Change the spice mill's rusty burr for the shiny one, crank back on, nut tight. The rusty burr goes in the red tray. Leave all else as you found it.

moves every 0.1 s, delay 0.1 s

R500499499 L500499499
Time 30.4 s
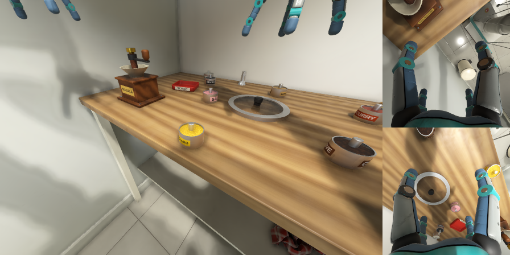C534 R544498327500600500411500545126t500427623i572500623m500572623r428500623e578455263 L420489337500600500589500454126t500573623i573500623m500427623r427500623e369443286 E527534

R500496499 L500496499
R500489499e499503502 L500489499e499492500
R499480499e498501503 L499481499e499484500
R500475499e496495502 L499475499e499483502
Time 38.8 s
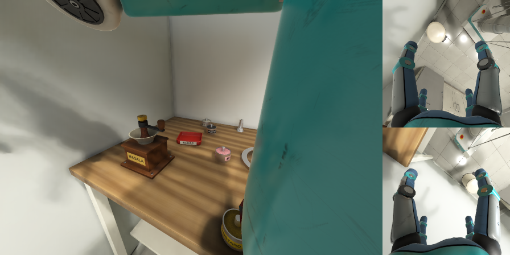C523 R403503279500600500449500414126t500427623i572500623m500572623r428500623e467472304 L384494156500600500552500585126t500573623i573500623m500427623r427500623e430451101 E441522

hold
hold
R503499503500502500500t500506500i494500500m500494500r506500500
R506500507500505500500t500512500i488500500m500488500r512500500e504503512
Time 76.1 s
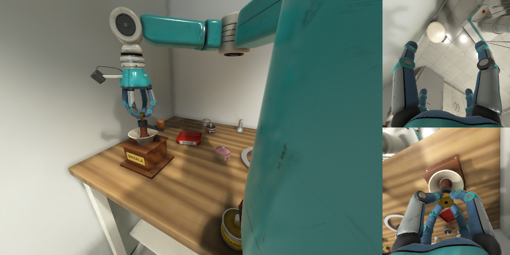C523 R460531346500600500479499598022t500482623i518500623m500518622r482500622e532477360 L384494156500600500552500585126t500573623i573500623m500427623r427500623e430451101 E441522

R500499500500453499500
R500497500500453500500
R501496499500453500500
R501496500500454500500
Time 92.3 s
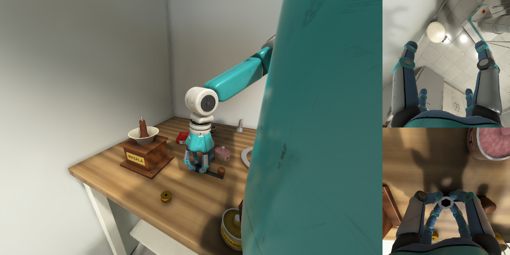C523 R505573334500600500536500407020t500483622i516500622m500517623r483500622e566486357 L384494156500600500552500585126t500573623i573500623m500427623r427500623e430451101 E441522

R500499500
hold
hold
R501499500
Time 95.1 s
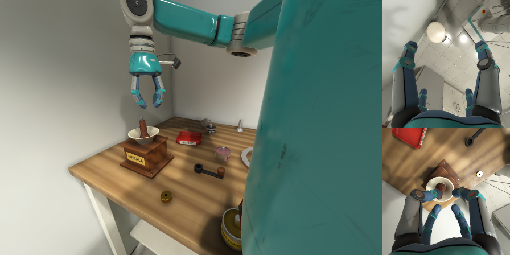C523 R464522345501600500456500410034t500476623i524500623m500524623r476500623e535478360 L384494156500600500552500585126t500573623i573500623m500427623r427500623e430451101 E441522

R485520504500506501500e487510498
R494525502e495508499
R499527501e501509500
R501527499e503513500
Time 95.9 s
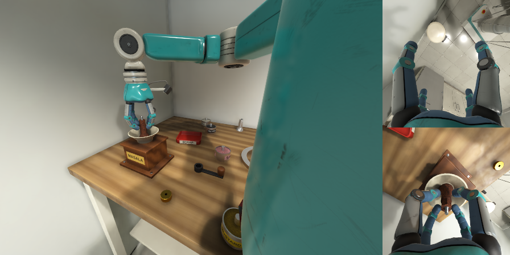C523 R460540346500600500452500413034t500476623i524500623m500524623r476500623e532485359 L384493156500600500552500585126t500573623i573500623m500427623r427500623e430452101 E441522

hold
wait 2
Rt500505500i495500500m500495500r504500500
hold
Rt500505500i495500500m500495500r505500500
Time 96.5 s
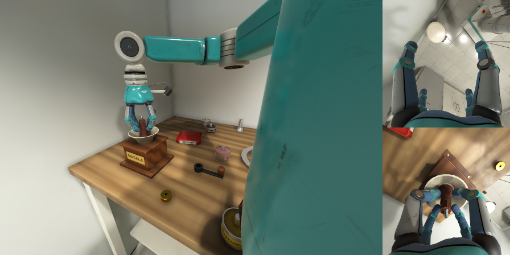C523 R460541346500600500452500413028t500480623i521500623m500521623r478500623e532486359 L384493156500600500552500585126t500573623i573500623m500427623r427500623e430452101 E441522

Rt500505500i495500500m500495500r505500500
Rt500505500i495500500m500495500r505500500
Rt500505500i495500500m500495500r505500500
Rt500505500i495500500m500494500r505500500
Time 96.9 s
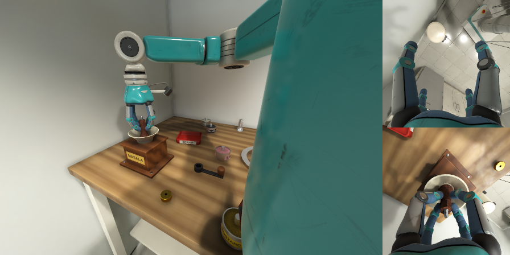C523 R460541346500600500452500413019t500484623i517500623m500517624r482500623e532486359 L384493156500600500552500585126t500573623i573500623m500427623r427500623e430452101 E441522

Rt500499500i494500500m500499500r500500499
Rt500507496i490500495m500489494r510500495
Rt500520488i474500482m500472481r528500482
Rt500529479i464500467m500462467r539500468
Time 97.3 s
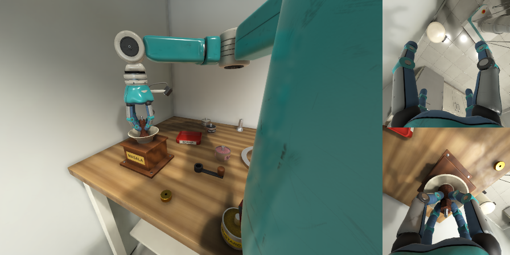C523 R460541346500600500452500413016t500485623i514500624m500515623r483500623e532486359 L384493156500600500552500585126t500573623i573500623m500427623r427500623e430452101 E441522

Rt500527480i465500469r537500469
R500498500t500527480r537500469
Rt500527480i465500469m500463468
Rt500527479i464500468m500462467r538500467
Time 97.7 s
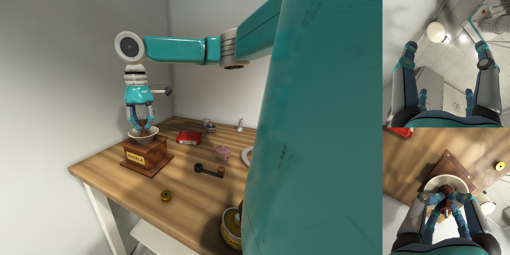C523 R460541346500600500452500413014t500487622i513500622m500514623r485500622e532486359 L384493156500600500552500585126t500573623i573500623m500427623r427500623e430452101 E441522

hold
Rt500528478i463500466m500461465r539500466
R500496500t500529477i463500464m500460463r539500464
R500491500i462500463m500460462r540500463
R500486500
R500481499
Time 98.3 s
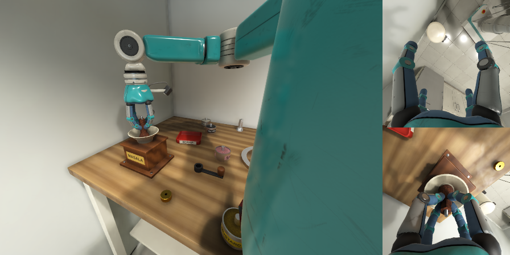C523 R460539346500600500452500413013t500487622i512500622m500514622r485500622e532484359 L384493156500600500552500585126t500573623i573500623m500427623r427500623e430452101 E441522

R500475499
R500470500
R500468500
R501466499
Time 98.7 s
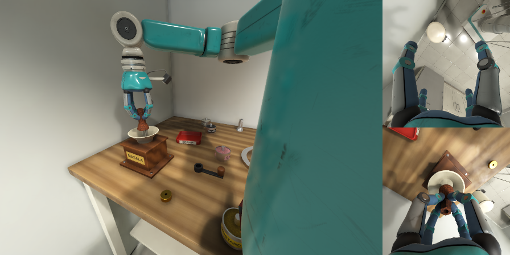C523 R460529346500600500452500413013t500487622i512500622m500514622r485500622e531480360 L384493156500600500552500585126t500573623i573500623m500427623r427500623e430452101 E441522

R504467503500503500500
R509469509500507500500
R518477520500510500500
R528489531500511500500
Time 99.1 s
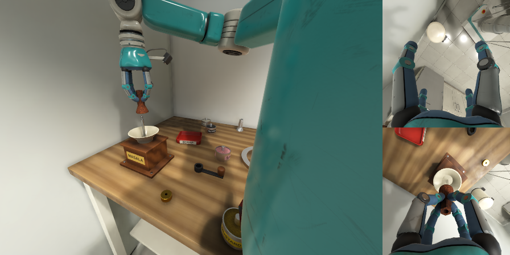C523 R462516349500600500446500416013t500487622i512500622m500514622r485500622e535474360 L384493156500600500552500585126t500573623i573500623m500427623r427500623e430452101 E441522

R534500538500513500500
R535508540500513500500
R533515538500513500500e533494498
R531523535501513500500
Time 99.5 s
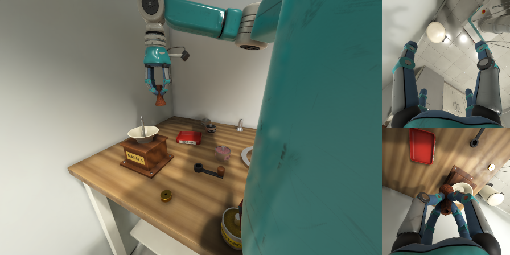C523 R478519367500600500429499429013t500487622i512500622m500514622r485500622e550472360 L384493156500600500552500585126t500573623i573500623m500427623r427500623e430451101 E441522

R529529533501513500500
R527534531500513500500
R525535529500513500500
R524536527500512499500
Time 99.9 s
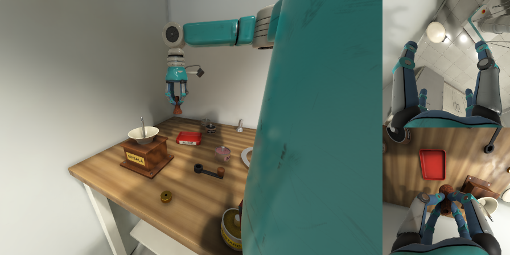C523 R489534381500600500417500445013t500487622i512500622m500514622r485500622e559473359 L384494156500600500552500585126t500573623i573500623m500427623r427500623e430451101 E441522

R521535523500511500500
R515533517501510500500
R510530511501509500500
R505527505500508500500
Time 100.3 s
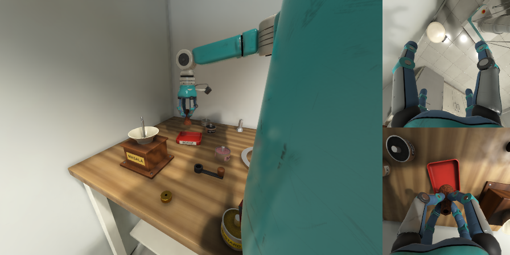C523 R496549389500600500409500458013t500487622i512500622m500514622r485500622e560478359 L384494156500600500552500585126t500573623i573500623m500427623r427500623e430451101 E441522

R502521501500506500500m499460463
R500514500500504500500
R501506500
R500501499
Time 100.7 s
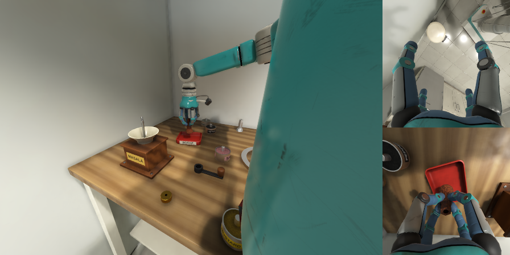C523 R497556389500600500407500464013t500487622i512500622m500514622r485500622e559482359 L384494156500600500552500585126t500573623i573500623m500427623r427500623e430451101 E441522

hold
hold
Rm499460463
R501499500m499460463
R501502500m499460463
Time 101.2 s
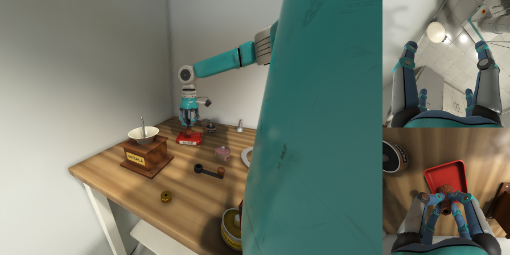C523 R497556389500600500407500464013t500487622i512500622m500514622r485500622e559482359 L384494156500600500552500585126t500573623i573500623m500427623r427500623e430451101 E441522

R501504500m499460463
R500504500m499460463
R500504500m499460463
R501504499m499460463
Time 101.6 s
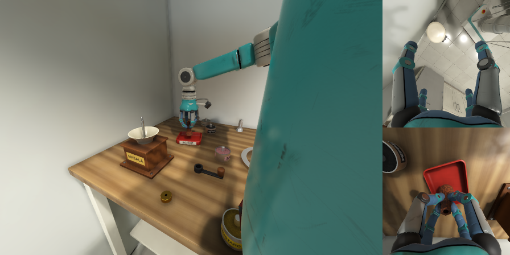C523 R497559389500600500407500464013t500487622i512500622m500514622r485500622e559484359 L384494156500600500552500585126t500573623i573500623m500427623r427500623e430451101 E441522

R501504499m498460463
R501504499m498460463
R500504500t499529477m498460463
R500504500t499529477m498460463
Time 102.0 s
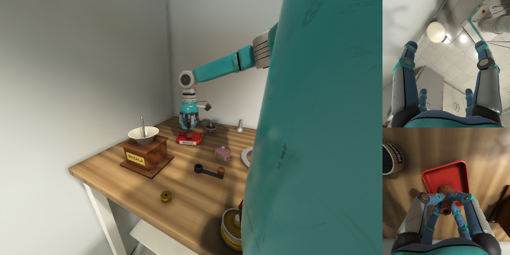C523 R497562389500600500407500464013t500487622i512500622m500514622r485500622e558485359 L384494156500600500552500585126t500573623i573500623m500427623r427500623e430451101 E441522

R500504500t499529477m498460463
R501504500t499529477m498460463
R501504500t499529477m498460463
R501504499t499529477m498460463
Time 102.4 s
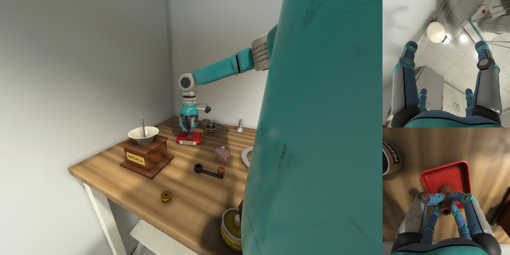C523 R497564389500600500407500464013t500487622i512500622m500514622r485500622e558486359 L384494156500600500552500585126t500573623i573500623m500427623r427500623e430451101 E441522

R500504499t499529477m498460463
R500498500t499529477m498460463
Rt499529477m498460463
Rt499529477m498460463
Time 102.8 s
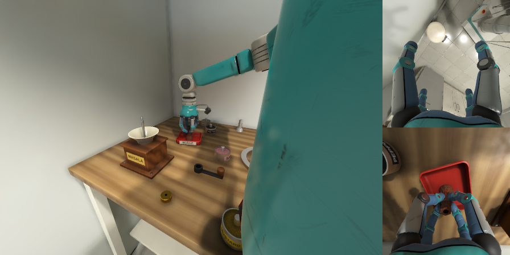C523 R497564389500600500407500464013t500487622i512500622m500514622r485500622e558486359 L384494156500600500552500585126t500573623i573500623m500427623r427500623e430451101 E441522

Rt499529477m498460463
Rt499529477m498460463
Rt499529477m498460463
R501499499t499523484i469500475m498467475r533500475
Rt500509496i487500494m499487494r513500494
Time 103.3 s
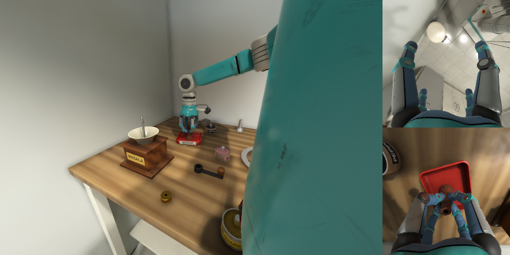C523 R497564389500600500407500464014t500487622i512500622m500514623r485500622e558486359 L384494156500600500552500585126t500573623i573500623m500427623r427500623e430451101 E441522

R500499499500501500500t500499500i501500500m500501500r499500500
R500499500t500498500i502500500m500502500r498500500
R500499500500500500500t500497499i503500499m500503499r497500499
R501494500t500497499i503500499m500503499r497500499
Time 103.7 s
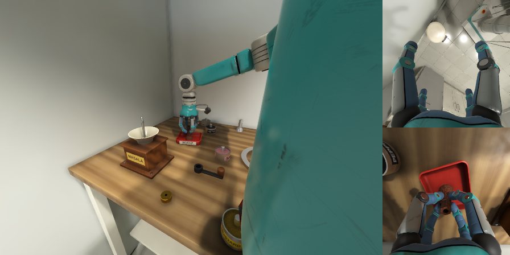C523 R497564389500600500406500465020t500484622i516500622m500517623r482500623e558486359 L384494156500600500552500585126t500573623i573500623m500427623r427500623e430451101 E441522

R501486500t500491500i510500500m500509500r492500500
R501473500500502500500t500492501i509500501m500507501r493500501
R503464500500504500500i507500501r495500501
R516466505500507500500
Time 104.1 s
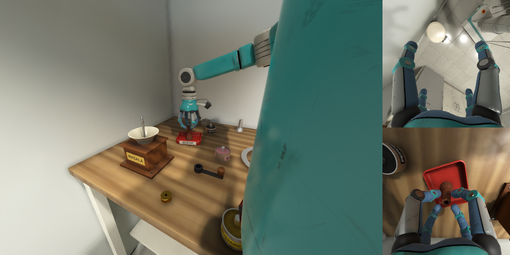C523 R497555389500600500406500467034t500476623i524500623m500524623r476500623e560481359 L384494156500600500552500585126t500573623i573500623m500427623r427500623e430451101 E441522

R532473511500510500500m500501500
R545485515500511500500
R550494517500510501500
R551499518500509500500
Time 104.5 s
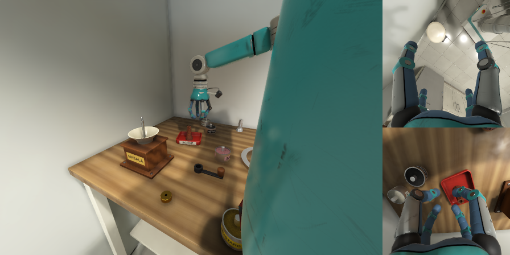C523 R514548395500600500402500482036t500475623i524500623m500525623r476500623e570472355 L384494156500600500552500585126t500573623i573500623m500427623r427500623e430451101 E441522

R552499519500510500500
R553499518500510500500
R553499518500509500500
R552499518500509500500
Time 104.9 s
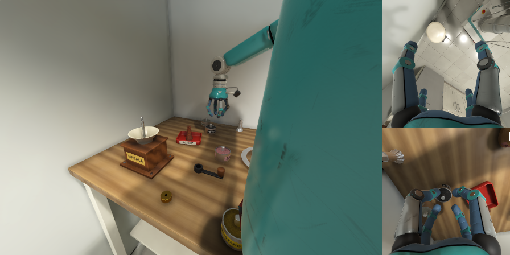C523 R539548404500600500400500498036t500475623i524500623m500525623r476500623e577464351 L384494156500600500552500585126t500573623i573500623m500427623r427500623e430451101 E441522

R551499518500509500500
R548499517500509500500
R544499515500508500500
R537499512500507499500
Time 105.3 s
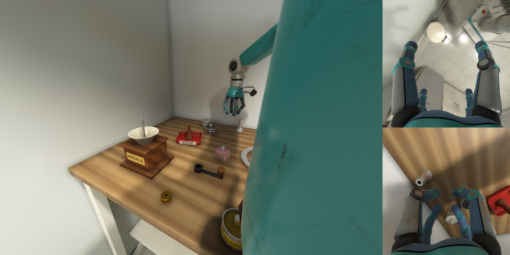C523 R557548411499600500400499509036t500475623i524500623m500525623r476500623e580462349 L384494156500600500552500585126t500573623i573500623m500427623r427500623e430451101 E441522

R529498510500506499500
R520499507500504500500
R512499504
R506499501
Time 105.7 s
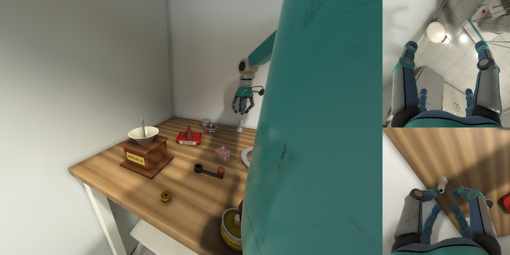C523 R567548414500600500401500515036t500475623i524500623m500525623r476500623e580463349 L384494156500600500552500585126t500573623i573500623m500427623r427500623e430451101 E441522

hold
hold
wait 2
R501504501
R502509503
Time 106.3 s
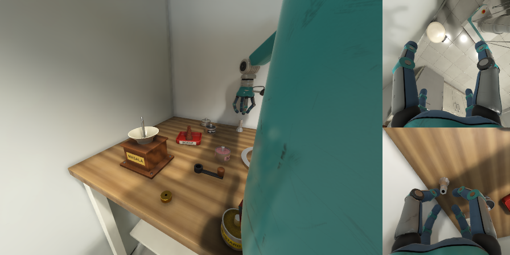C523 R567548414500600500401500515036t500475623i524500623m500525623r476500623e580464350 L384494156500600500552500585126t500573623i573500623m500427623r427500623e430451101 E441522

R503516504
R503519504
R502520503
R501518501
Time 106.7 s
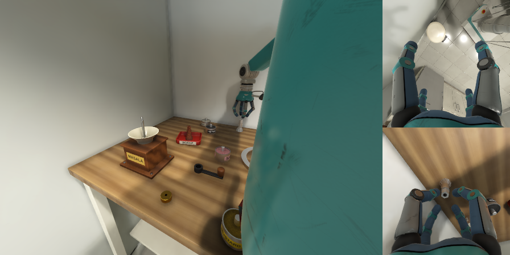C523 R568556416500600500401500515036t500475623i524500623m500525623r476500623e579471351 L384494156500600500552500585126t500573623i573500623m500427623r427500623e430451101 E441522

R500518500
R501517500
R500514500
R500509500
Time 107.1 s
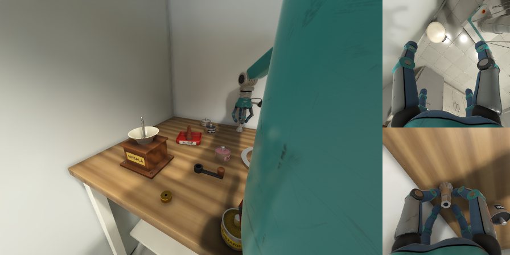C523 R568564416500600500401500515036t500475623i524500623m500525623r476500623e578477352 L384494156500600500552500585126t500573623i573500623m500427623r427500623e430451101 E441522

hold
R500500499
hold
hold
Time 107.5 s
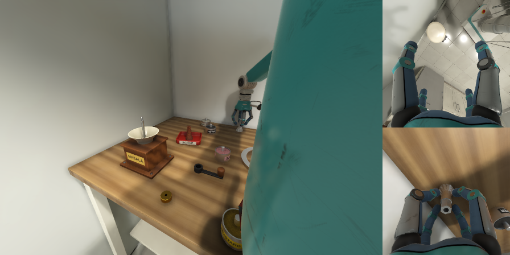C523 R568565416500600500401500515036t500475623i524500623m500525623r476500623e578477352 L384494156500600500552500585126t500573623i573500623m500427623r427500623e430451101 E441522

R501499500t500504500i496500500m500496500r504500500
Rt500505500i495500500m500495500r505500500
Rt500505500m500495500r505500500
Rt500505500i495500500m500495500r505500500
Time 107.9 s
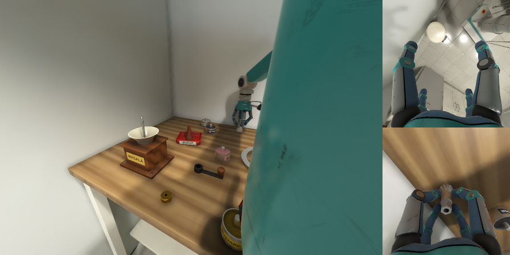C523 R568565416500600500401500515028t500480623i521500623m500521623r479500623e578478352 L384494156500600500552500585126t500573623i573500623m500427623r427500623e430451101 E441522

Rt500505500i495500500m500495500r505500500
Rt500505500i495500500m500495500r505500500
Rt500505500i495500500m500494500r505500500
Rt500505500i495500500m500496500r506500500
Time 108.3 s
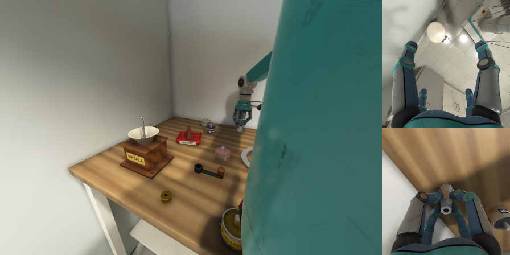C523 R568565416500600500401500515019t500485624i516500623m500517624r483500624e578478352 L384494156500600500552500585126t500573623i573500623m500427623r427500623e430451101 E441522

Rt500501499i498500499m500497499r502500499
Rt500509495i487500493m500485492r514500492
Rt500517489i476500484m500474483r525500483
Rt500522485i470500478m500469477r531500477
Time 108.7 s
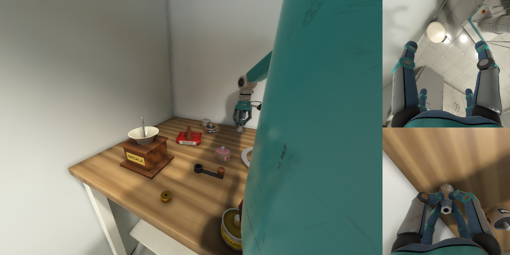C523 R568565416500600500401500515015t500486623i514500623m500515623r485500623e578478352 L384494156500600500552500585126t500573623i573500623m500427623r427500623e430451101 E441522

Rt500521486m500470478r530500479
hold
Ri472500480
Rt500520487
hold
R500497500
R500492500500499500500
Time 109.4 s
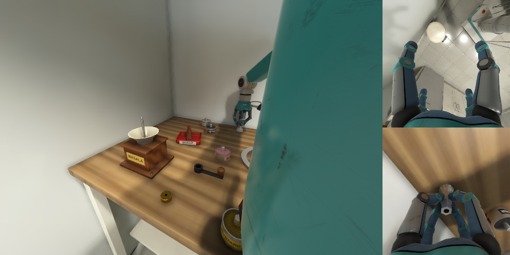C523 R568565416500600500401500515014t500487622i514500622m500514623r486500622e578478352 L384494156500600500552500585126t500573623i573500623m500427623r427500623e430451101 E441522

R500485500500498500500
R500473499500495500500
R499461498500492500500
R491454493500488500500
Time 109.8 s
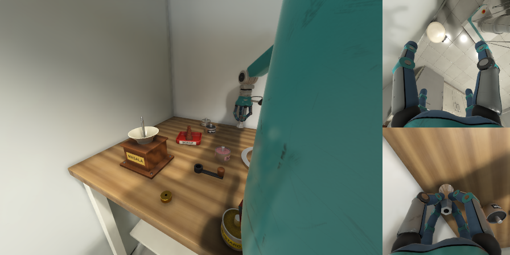C523 R568555416500600500400500508014t500487622i514500622m500514623r486500622e580470351 L384494156500600500552500585126t500573623i573500623m500427623r427500623e430451101 E441522

R481454487500486500500
R470464480500487500500
R461475474500487500500
R456482472500487500500
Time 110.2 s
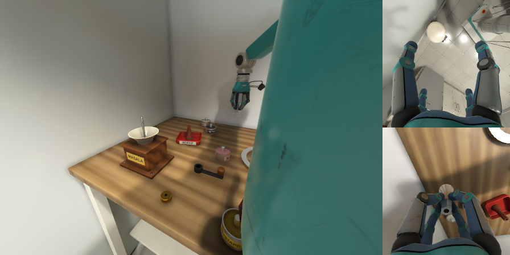C523 R553539406500600500401500485014t500487622i514500622m500514623r486500622e581455347 L384494156500600500552500585126t500573623i573500623m500427623r427500623e430451101 E441522

R455484471500488500500
R455484471500488500500
R456484471500488500500
R456484471499488500500
